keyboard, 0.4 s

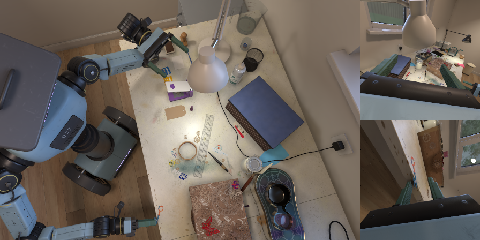R -116 1084 -152, 98 20 8, 20 -98 1, 42. L -18 725 415, 77 7 -64, -64 7 -76, 110. Camera 1099, 0 96 27, 100 0 0

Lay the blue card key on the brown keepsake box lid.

R> d1 x40
